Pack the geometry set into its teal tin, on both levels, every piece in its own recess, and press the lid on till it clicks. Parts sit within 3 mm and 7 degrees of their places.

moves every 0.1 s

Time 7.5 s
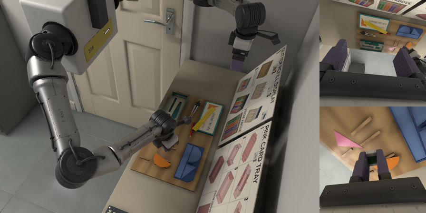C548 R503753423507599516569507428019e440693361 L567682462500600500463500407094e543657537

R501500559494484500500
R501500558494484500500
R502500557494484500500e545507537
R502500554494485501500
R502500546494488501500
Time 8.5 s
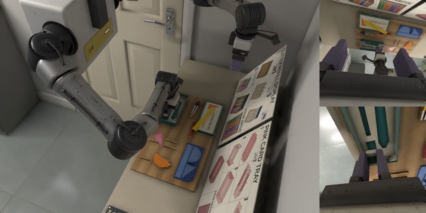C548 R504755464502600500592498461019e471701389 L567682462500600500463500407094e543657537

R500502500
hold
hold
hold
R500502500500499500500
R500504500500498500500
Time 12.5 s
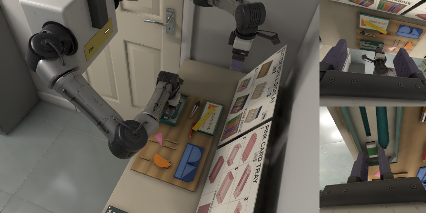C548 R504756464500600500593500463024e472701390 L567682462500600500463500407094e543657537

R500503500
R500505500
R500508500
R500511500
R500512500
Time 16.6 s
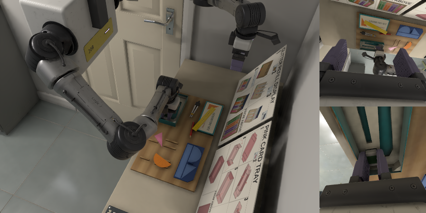C548 R504762465500600500593500463019e470704391 L567682462500600500463500407094e543657537

R500503500
R500503500
hold
R500500500500500500505
hold
hold
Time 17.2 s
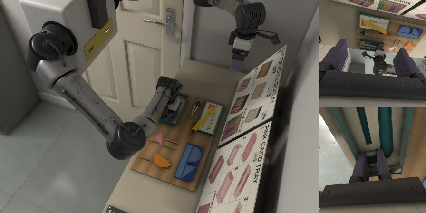C548 R504763465500600500593500463019e470705391 L567682462500600500463500407094e543657537

hold
hold
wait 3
R500497500
R500493500e503494498
R501486500
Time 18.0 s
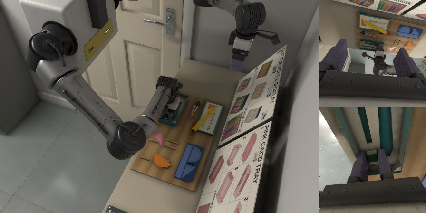C548 R504762465500600500593500463024e471704391 L567682462500600500463500407094e543657537

R502481499500500500511
R506484498500501500500
R514491496500504500500
R528496493501507500500
R540499490500509500500
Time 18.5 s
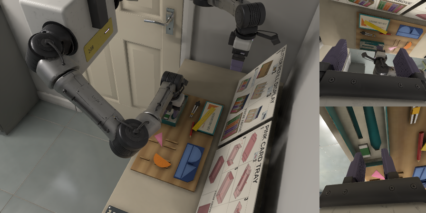C548 R510755463500600500591500458035e473700390 L567682462500600500463500407094e543657537

R550499487500511500500
R553500486500513500500
R549500487500512500500
R540501490500510500500
R527505493500506499500
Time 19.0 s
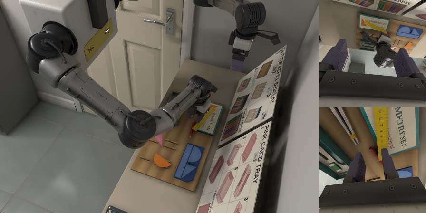C548 R535755456499600500580501440035e479697398 L568682462500600500463500407094e543657537

R515508496500503499500
R505508498
R501506500
hold
hold
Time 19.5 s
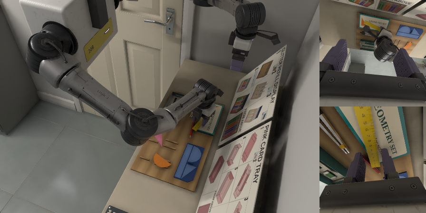C548 R539758455500600500579500438035e480698400 L567682462500600500463500407094e543657537

hold
R500502500e502497500
R500503500
R500505500
R500508500
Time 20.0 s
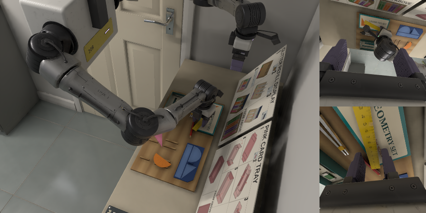C548 R539760455500600500579500438035e480698400 L567682462500600500463500407094e543657537

R500508500
R500507500
R500504500
R500502500
hold
R500501500500500500485
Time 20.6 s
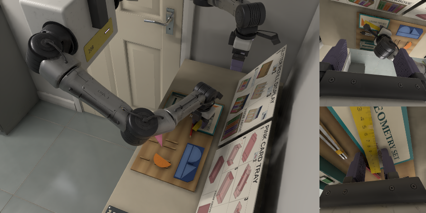C548 R539763455500600500579500438035e480699401 L567682462500600500463500407094e543657537

hold
hold
hold
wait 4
R500498501
R500495500
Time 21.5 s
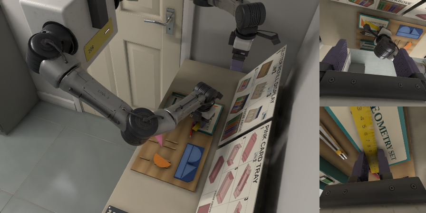C548 R539763455500600500579500438022e480699401 L567682462500600500463500407094e543657537

R499491497
R497489491500499500500
R492492481500497499500
R487497470499496499500
R482500458498494499500
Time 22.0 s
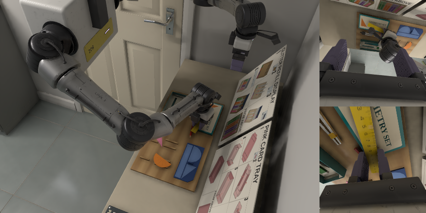C548 R536759447501600500581499441022e477697393 L568682462500600500463500407094e543657537

R480500450498493499500
R478500445499492499500
R477500443499492499500e467488459
R477500444498492499500e466486462
R479500448498493498500e467488468
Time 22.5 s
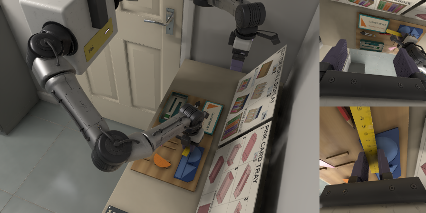C548 R524758419504600497588495454022e460692372 L567682462500600500463500407094e543657537

R482500456498494499500
R485501464499495500500
R491503477499496500500
R495505488
R498505496
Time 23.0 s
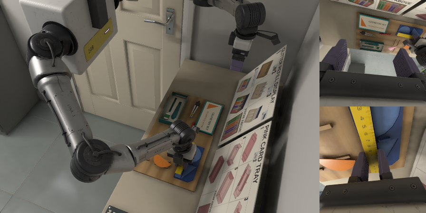C548 R517760402505600495592493461022e449689363 L567682462500600500463500407094e543657537

R500503499
hold
hold
R500501500
hold
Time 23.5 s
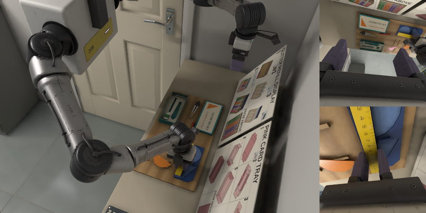C548 R517761402505600495592493461022e449690363 L567682462500600500463500407094e543657537

R500500500
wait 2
R500500501501500500500
R501500502502500501500
R501500504503500503500
R502499506503500504500
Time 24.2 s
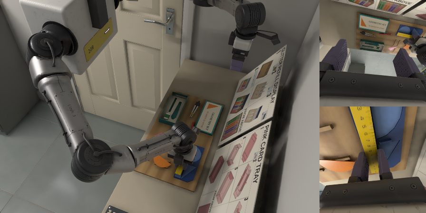C548 R518761403502600498592497461022e449690364 L567682462500600500463500407094e543657537

R502499505503500503500
R501500502502500502500
R500501500
R499502500
hold
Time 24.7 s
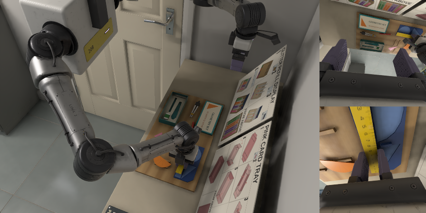C548 R518761404500600500592500461022e451690365 L567682462500600500463500407094e543657537

R500501500
hold
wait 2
R500501500500498500500
R499502500500497500500
R499504499
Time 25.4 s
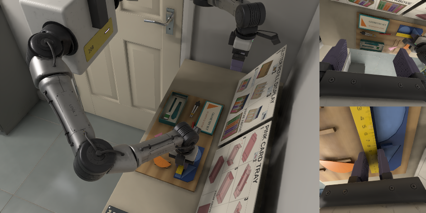C548 R518762404500600500593500463022e451691365 L567682462500600500463500407094e543657537

R499505499
R500504499
R500505499
R499506499
R499507500
hold
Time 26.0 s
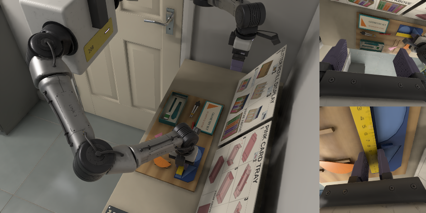C548 R518762404501600501593499464022e450691365 L567682462500600500463500407094e543657537

hold
R498506500
hold
hold
R498507500
hold
hold
R497506499
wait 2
R497507499
hold
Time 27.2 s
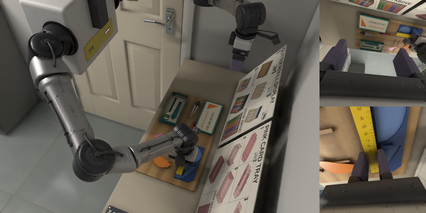C548 R518762404501600501593499464022e450691365 L568682462500600500463500407094e543657537

hold
R499500500500500500500
hold
hold
hold
hold
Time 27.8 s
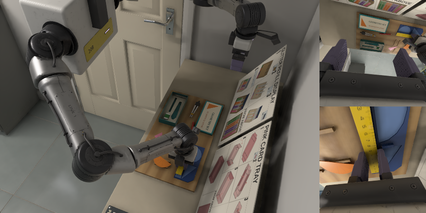C548 R518762404502600501593499464022e450691365 L568682462500600500463500407094e543657537

hold
R500500500500500500505
hold
hold
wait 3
R499502500499500501500
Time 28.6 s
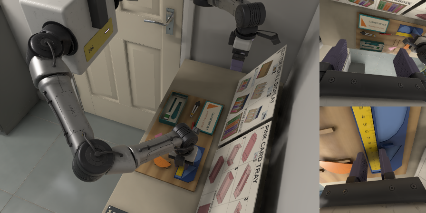C548 R518762404502600501593499464027e450691365 L567682462500600500463500407094e543657537

R498502500499500502474
R499499503
R502495509
R508495521
R514497533499500501500
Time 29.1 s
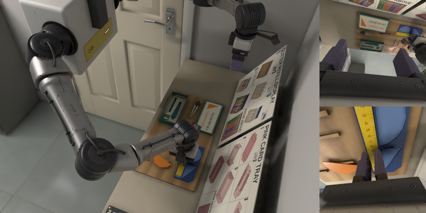C548 R519761408500600500593500464006e453691367 L567682462500600500463500407094e543657537

R519499543
R521499548
R519500545
R515502537e526504527
R510505525
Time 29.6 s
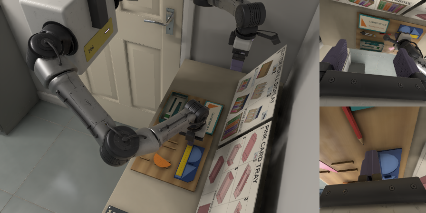C548 R529761431499600499593501464000e468695381 L567682462500600500463500407094e543657537

R506508514500500500500
R502508505
R500505502
R500503500
hold
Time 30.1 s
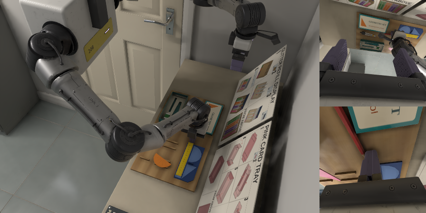C548 R530764435499600499593501464000e470697384 L567682462500600500463500407094e543657537

hold
hold
R501499499
R501499498500501499500
R500499497
R499500496
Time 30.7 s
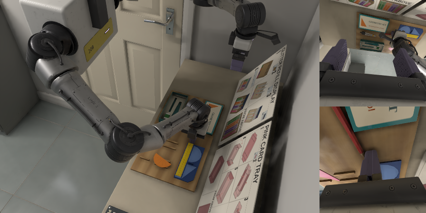C548 R531763433500600499593500463000e470696384 L567682462500600500463500407094e543657537

R499500496
R498500496
hold
R499501498
hold
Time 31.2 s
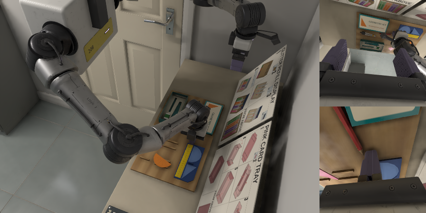C548 R530764432500600499593500463000e469696383 L567682462500600500463500407094e543657537

hold
hold
R500498500
R500495501
R500492504500498500500
R499491508500496500521
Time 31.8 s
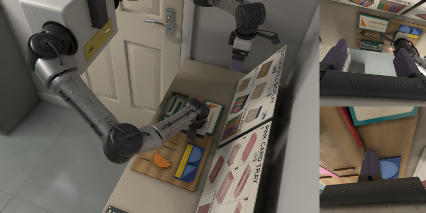C548 R530761433500600499594500465000e469696382 L567682462500600500463500407094e543657537

R498494517500493500500
R497497524500491500500
R498499521500492500500
R499499513500495500500
R500500505
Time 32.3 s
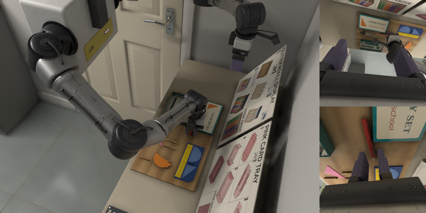C548 R529760442500600499597500476021e472696386 L567682462500600500463500407094e543657537

hold
hold
hold
R499501500
R499503500
R500506500
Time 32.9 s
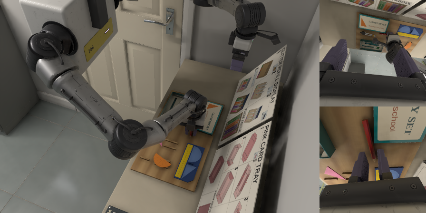C548 R529761442500600499597500476021e472696386 L567682462500600500463500407094e543657537

R500508500
R500508500
R499506500
R499504500
R500503500
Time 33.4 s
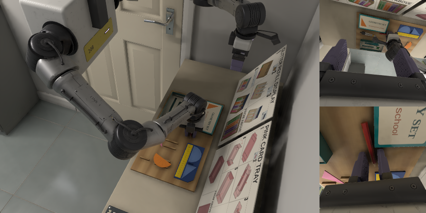C548 R529764442500600499597500476021e472698387 L567682462500600500463500407094e543657537

hold
hold
R500499500500500500497
hold
hold
hold
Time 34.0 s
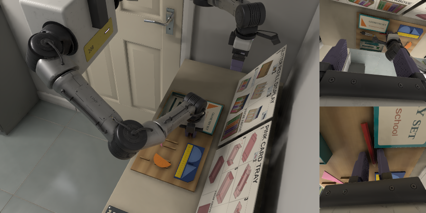C548 R529764442500600499597500476018e472698387 L567682462500600500463500407094e543657537

R500500500500500500497
hold
R500500500500500500497
hold
R500500500500500500497
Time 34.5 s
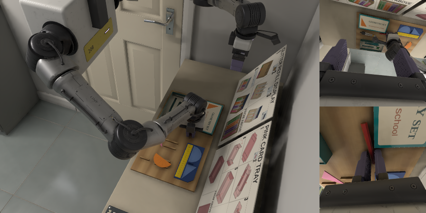C548 R529764442500600499597500476012e472698387 L567682462500600500463500407094e543657537

hold
R500500500500500500497
hold
hold
hold
R500498500
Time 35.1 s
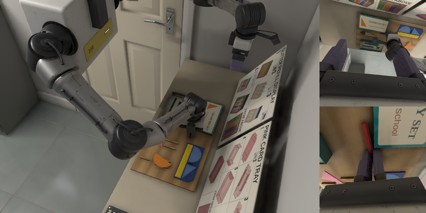C548 R529764442500600499597500476008e472698387 L567682462500600500463500407094e543657537

R500494500
R499485501
R497479505
R493480513500501500500
R488484522500502500500
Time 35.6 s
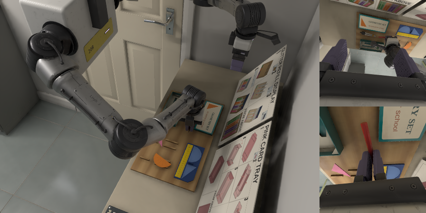C548 R527756446500600499597500475008e473695386 L568682462500600500463500407094e543657537

R481491535500503500500e507501510
R476497544500504500500e509506517
R473500549500504500500e509511522
R472501549500504501500e509513525
R476501542500504501500
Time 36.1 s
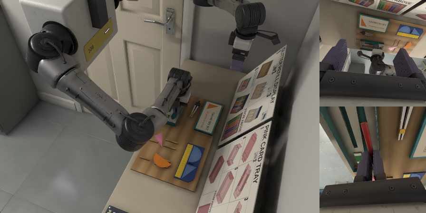C548 R513754469499600499595500468008e477699396 L567682462500600500463500407094e543657537

R481501534500503500500
R488503522500502500500
R493506512501501500500
R497506504
R499504501
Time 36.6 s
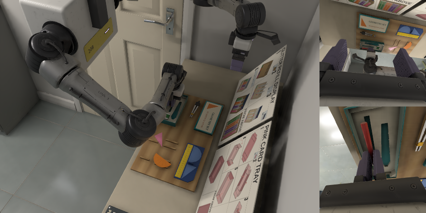C548 R509756478500600500594500465008e478703402 L567682462500600500463500407094e543657537

R500502500
hold
hold
R500502500500502500500
R500505500500503500500
R500508500
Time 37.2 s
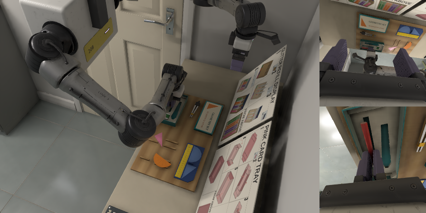C548 R509758478500600500593500463008e478704403 L567682462500600500463500407094e543657537

R500510500
R501511500
R501509500
R500506500
R500503500
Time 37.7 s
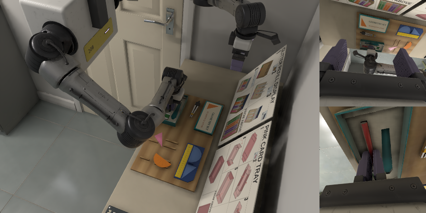C548 R509763478500600500593500463008e477706404 L567682462500600500463500407094e543657537

hold
hold
R500500500500500500506
hold
hold
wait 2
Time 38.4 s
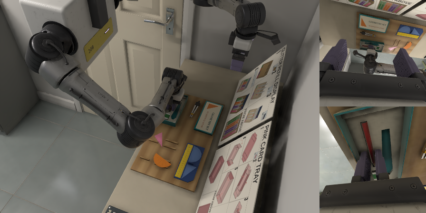C548 R509763478500600500593500463014e477706404 L567682462500600500463500407094e543657537

hold
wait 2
R500497500
R500493500
R500486500
R502481500500500500517
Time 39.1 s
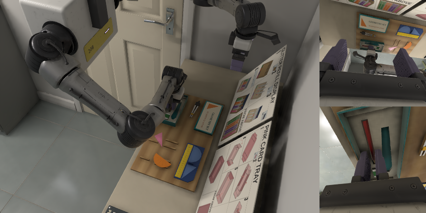C548 R509760478500600500593500463014e477705403 L567682462500600500463500407094e543657537

R509484499500501500500
R517491497
R530496496500502500500
R540498495500503500500
R544500495500504500500
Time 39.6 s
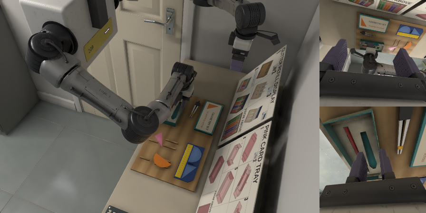C548 R521755476500600500592500460031e481701405 L567682462500600500463500407094e543657537

R540501496500503500500
R529503497500502500500
R517505498
R508506498500501499500
R502505499
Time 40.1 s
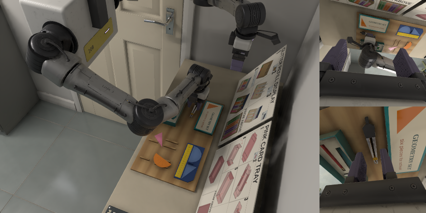C548 R535757474499600500590501457031e484700411 L567682462500600500463500407094e543657537

hold
hold
hold
R500502500
R500505501
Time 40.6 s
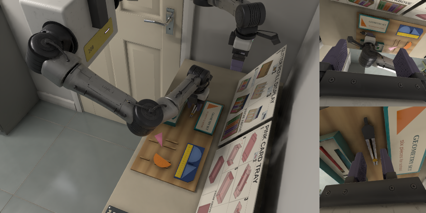C548 R535758474500600500590500457031e484700411 L567682462500600500463500407094e543657537

R500509501
R501511501e501501503
R500512500
R500510500
R500507500
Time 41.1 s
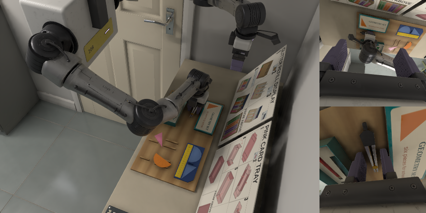C548 R535763475500600500590500456031e484701413 L567682462500600500463500407094e543657537

R500503500
R500501500
R500500500500500500483
R500500500
hold
hold
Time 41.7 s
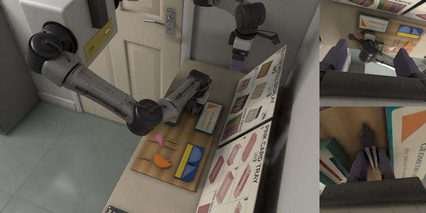C548 R535764475500600500590500457022e484702413 L567682462500600500463500407094e543657537

hold
hold
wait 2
R500497500
R500493500500501500500
R499485500500505500500
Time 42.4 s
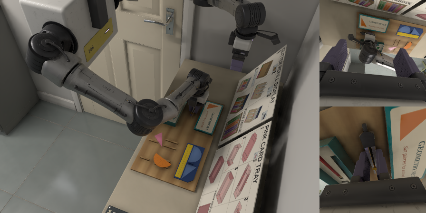C548 R535762475500600500589500455016e484701412 L567682462500600500463500407094e543657537

R498479500500511500500
R496480500500520500500
R493485501500530500500
R491492501500538501500
R490498501500544501500
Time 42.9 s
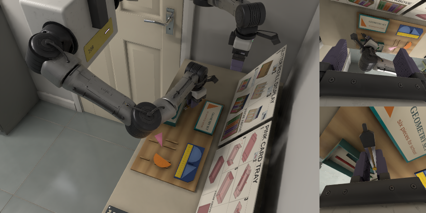C548 R531754475499600500556501417016e483702410 L567682462500600500463500407094e543657537

R490501501500547500500
R490501501500547500500e491514500
R490500501500547500500
R490499501500547500500
R489500501500548500500
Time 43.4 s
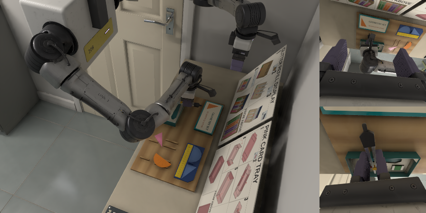C548 R526754476500600500472500404016e477710410 L567682462500600500463500407094e543657537

R490501501500548500500
R490501501500547501500
R490500501500547501500e487517507
R490500501500547500500e486517507
R490500501499547500500e485518509
